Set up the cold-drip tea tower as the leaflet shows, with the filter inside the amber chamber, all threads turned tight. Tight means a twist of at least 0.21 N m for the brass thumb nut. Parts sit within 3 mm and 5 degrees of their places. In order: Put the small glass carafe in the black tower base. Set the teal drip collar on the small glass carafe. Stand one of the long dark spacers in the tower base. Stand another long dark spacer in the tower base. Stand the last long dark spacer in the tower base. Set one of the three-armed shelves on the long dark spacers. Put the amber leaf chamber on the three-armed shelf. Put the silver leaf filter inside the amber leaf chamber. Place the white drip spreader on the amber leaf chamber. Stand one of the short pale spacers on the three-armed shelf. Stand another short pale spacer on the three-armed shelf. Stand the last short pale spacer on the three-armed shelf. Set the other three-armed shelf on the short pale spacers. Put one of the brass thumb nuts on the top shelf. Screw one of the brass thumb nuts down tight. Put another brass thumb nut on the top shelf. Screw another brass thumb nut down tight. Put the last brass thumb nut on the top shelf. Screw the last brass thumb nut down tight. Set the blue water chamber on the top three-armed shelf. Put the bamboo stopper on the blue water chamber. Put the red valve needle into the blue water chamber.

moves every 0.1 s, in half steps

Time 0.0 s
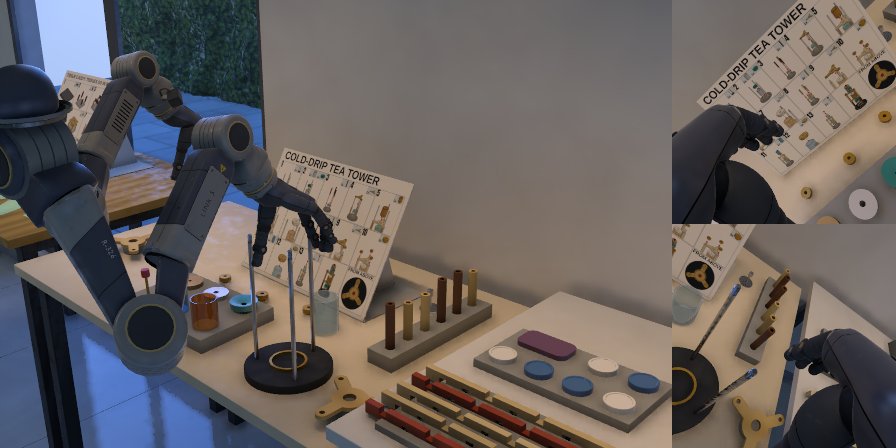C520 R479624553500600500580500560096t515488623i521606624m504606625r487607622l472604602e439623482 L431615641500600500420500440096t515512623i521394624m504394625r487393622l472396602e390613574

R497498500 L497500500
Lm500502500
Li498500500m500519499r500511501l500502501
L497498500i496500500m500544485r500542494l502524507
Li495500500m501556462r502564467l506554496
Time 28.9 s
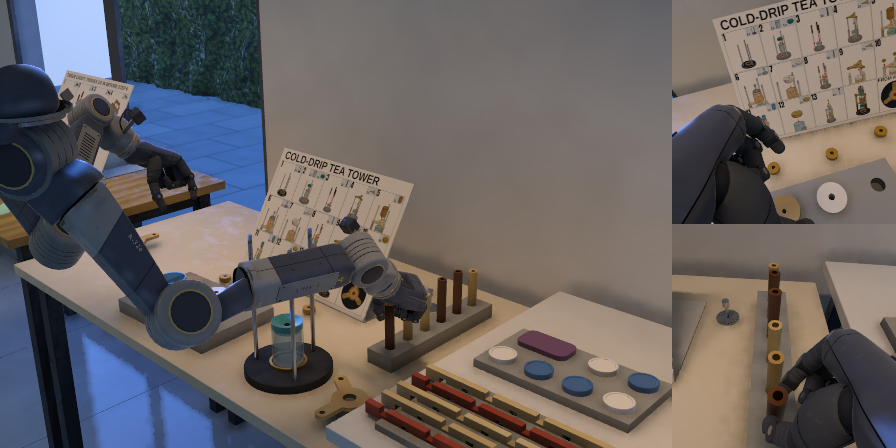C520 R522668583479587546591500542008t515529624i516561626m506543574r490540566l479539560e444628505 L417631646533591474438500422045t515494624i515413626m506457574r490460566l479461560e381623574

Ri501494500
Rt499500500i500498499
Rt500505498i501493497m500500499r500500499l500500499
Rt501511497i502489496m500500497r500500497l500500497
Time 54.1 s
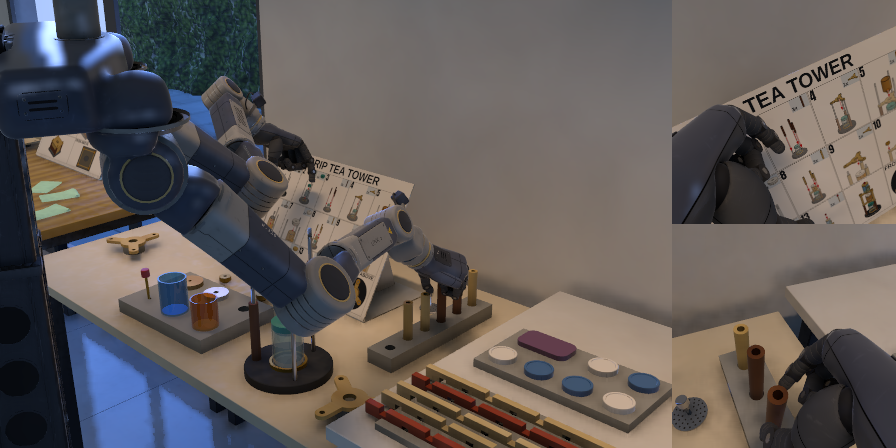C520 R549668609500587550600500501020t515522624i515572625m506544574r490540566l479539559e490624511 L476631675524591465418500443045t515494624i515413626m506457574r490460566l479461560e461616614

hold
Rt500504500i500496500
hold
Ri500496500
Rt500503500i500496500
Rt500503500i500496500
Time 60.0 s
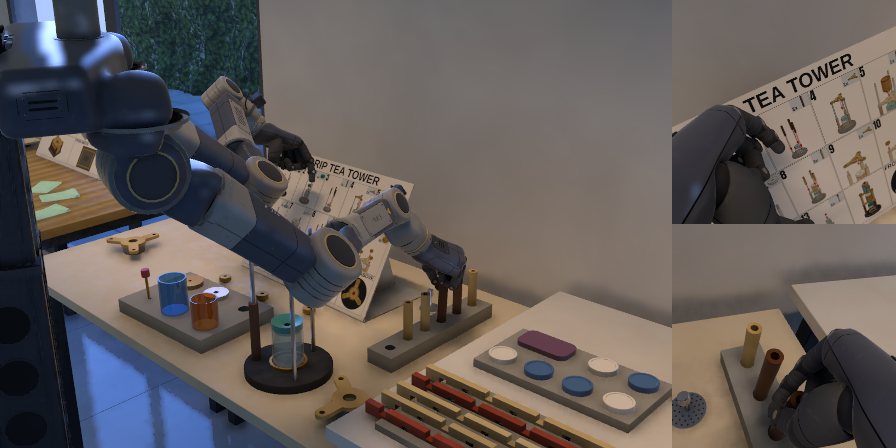C520 R549668613500594535600499501000t516542622i517554623m507544568r491540561l479539555e492618521 L476631675524591465418500443045t515494624i515413626m506457574r490460566l479461560e461616614

Rt500505499i500496499m500500497l500500498
Rt500507498i501494498m500500497r500501498l500501498
Rt500508497i501493497m500500497r499501498
Rt499499502i499502502m499499509r499500508l500500507
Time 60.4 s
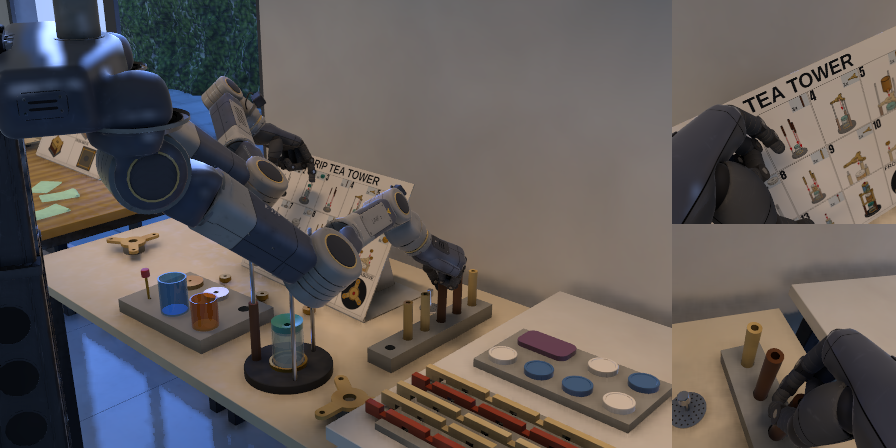C520 R549668614500594535600499501000t516542623i517553624m507544564r490540558l479540552e492618521 L476631675524591465418500443045t515494624i515413626m506457574r490460566l479461560e461616614

Rt499500502i499501502
Ri500500502r500500507
Rt500502500i501496500l500500502
Rt501505498i501495498
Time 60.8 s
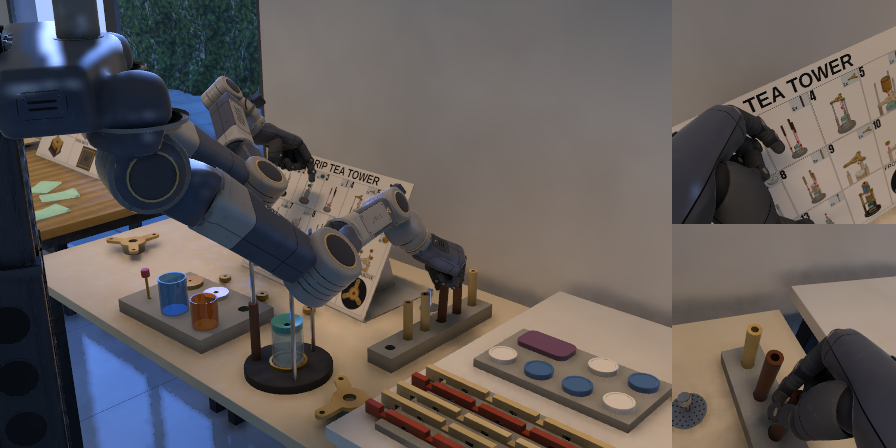C520 R549667614501594535600499501000t515541625i516555626m506543573r490540566l479539560e492617521 L476631675524591465418500443045t515494624i515413626m506457574r490460566l479461560e461616614

Rt501511496i501490496m500500499r500501498l500500498
Rt501509497i501492497r500500498
Rt500498499i500502499r500500499l500500499
Rt500485500i499513500m500500502r500500501l500500501
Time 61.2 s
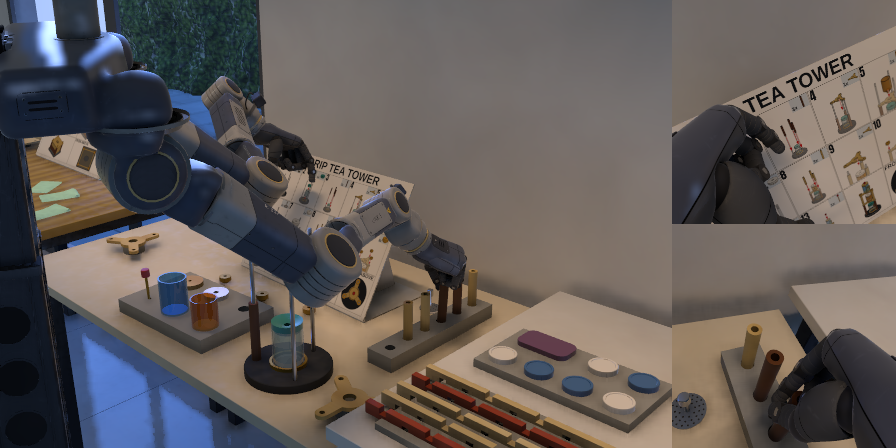C520 R549668614500594535600499501000t515542624i516554625m506543571r490540564l478539558e492617521 L476631675524591465418500443045t515494624i515413626m506457574r490460566l479461560e461616614

Rt500480500i498518500r500500502
Rm500500503
Ri499508500
Rm500501503
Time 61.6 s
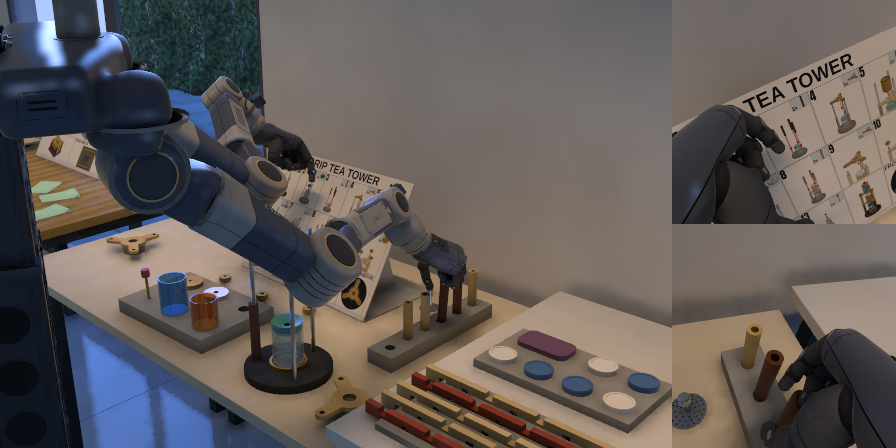C520 R549667614501594535600499501019t515523624i515571625m506543573r490540566l478539559e492617521 L476631675524591465418500443045t515494624i515413626m506457574r490460566l479461560e461616614

hold
hold
hold
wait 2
R499498494504500501500m500501503
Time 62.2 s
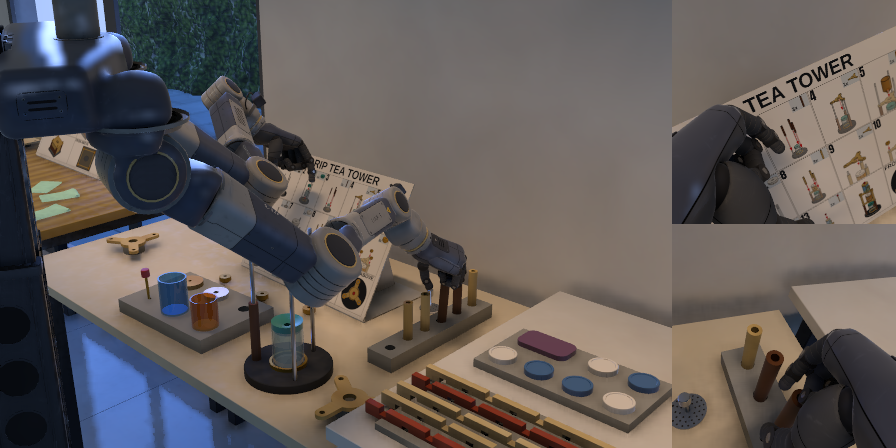C520 R549667614501593536600499501020t515522624i515571625m506544574r490540566l478539559e493617521 L476631675524591465418500443045t515494624i515413626m506457574r490460566l479461560e461616614

R499494492507500500500
R499496484510500503500
R498500482513500502500
R500504480514500500500m500500499
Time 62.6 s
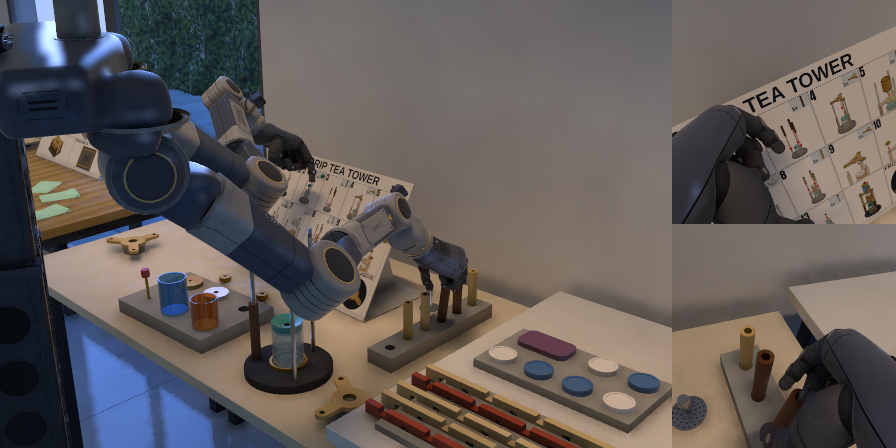C520 R549667611500590543600500501020t515522624i515572625m506544576r490540566l478539559e492620516 L476631675524591465418500443045t515494624i515413626m506457574r490460566l479461560e461616614

R498506482512500501500
R498510486510500500500m500499500
R499512492509500501500
R499506494m500500499
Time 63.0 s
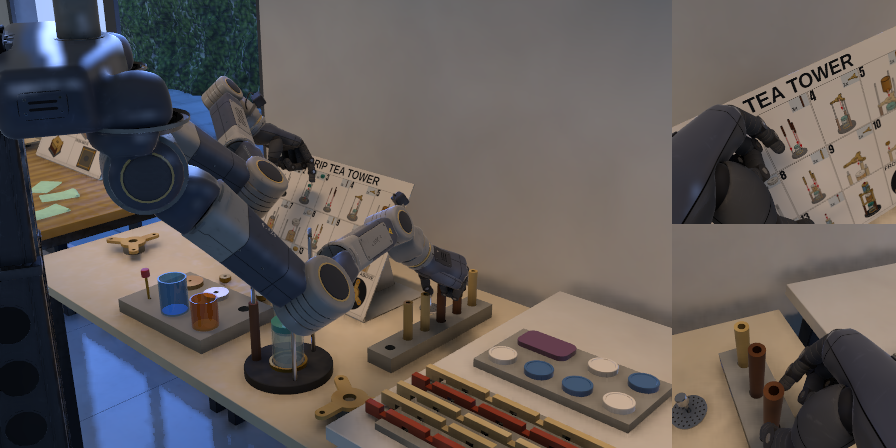C520 R549669609499587549600501501020t515522624i515571625m506543575r490540566l478539559e490624512 L476631675524591465418500443045t515494624i515413626m506457574r490460566l479461560e461616614

R498500496503500500500m500500499
hold
R498498499
hold
